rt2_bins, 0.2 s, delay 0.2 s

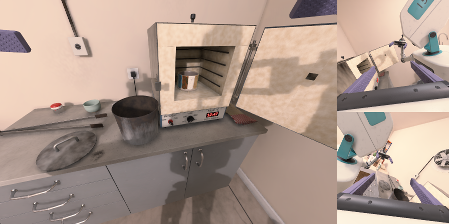R 238 -199 455, 43 90 -7, 83 -36 43, 128. L 309 145 433, -4 -100 -7, -98 6 -20, 128. Head -13 33. Camera 157 -20 449, 82 -19 -55, -23 -97 0

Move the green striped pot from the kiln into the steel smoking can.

0 140 129 125 119 121 126 18 128 128 128 128 128 128 0 128 128
